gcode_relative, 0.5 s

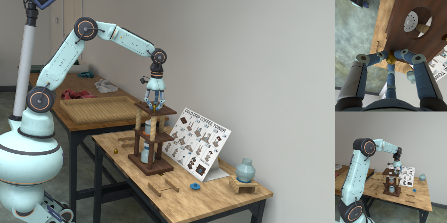R 464 -173 363, 1 -1 -100, 99 -16 1, 17, tips 0 -15 146, 14 8 146, -15 9 146. Base. Camera -340 -1540 839, 52 80 -30, 85 -52 9

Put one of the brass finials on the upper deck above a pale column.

G91 G1 X-0.1 Y0.2 Z-15.3 A0.0 B0.0 C0.0 S1.7
